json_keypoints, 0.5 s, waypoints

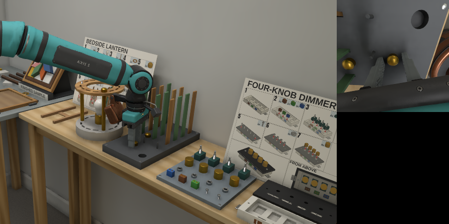R 598 -411 39, -1 0 -100, -99 -11 0, 36. Camera -409 -1043 619, 83 42 -36, 47 -88 7
{"arm": {"points": [599.1, -411.0, 159.1, 626.3, -407.7, 39.0, 570.7, -414.0, 39.2]}}

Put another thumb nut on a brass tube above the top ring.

{"arm": {"points": [599.1, -411.0, 159.0, 613.9, -409.0, 39.0, 583.2, -412.5, 39.1]}}
